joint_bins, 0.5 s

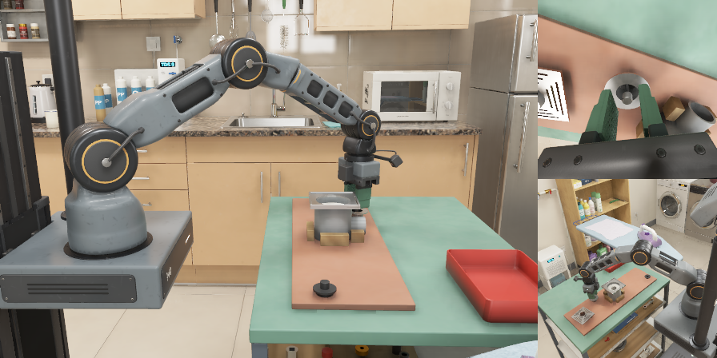R joints -29 54 67 0 60 0, 564 284 61, -1 0 -100, 48 -88 0, 28. Torso joints 530. Base. Camera 387 -820 399, -3 97 -25, 100 3 -1

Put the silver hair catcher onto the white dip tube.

128 131 128 128 125 128 19 128 128 128 128
